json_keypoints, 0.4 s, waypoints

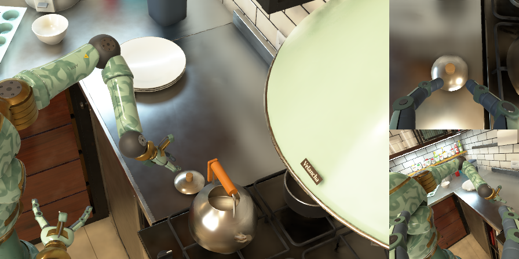R 298 -84 438, -39 91 -16, 91 34 -26, 83, tips 0 -50 96, 0 49 97. L 353 329 113, 44 46 -77, 72 -69 0, 21, tips 0 17 97, 0 -15 97. Camera 761 -631 1376, -23 64 -74, 94 34 -1
{"right": {"points": [343.9, -192.7, 457.3, 250.9, -101.2, 450.8, 344.4, -66.3, 424.4], "thumb": [0.0, -49.5, 96.4], "index": [0.0, 49.0, 96.9]}, "left": {"points": [300.4, 273.1, 204.9, 368.2, 314.7, 112.8, 338.4, 343.1, 112.8], "thumb": [0.0, 16.8, 96.6], "index": [0.0, -15.3, 96.8]}}

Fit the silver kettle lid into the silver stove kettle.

{"right": {"points": [344.3, -192.7, 457.5, 251.3, -101.2, 451.0, 344.8, -66.3, 424.7]}, "left": {"points": [298.8, 286.9, 177.7, 376.5, 317.8, 85.5, 330.0, 364.6, 85.6], "thumb": [0.0, 28.8, 96.7], "index": [0.0, -28.1, 96.9]}}
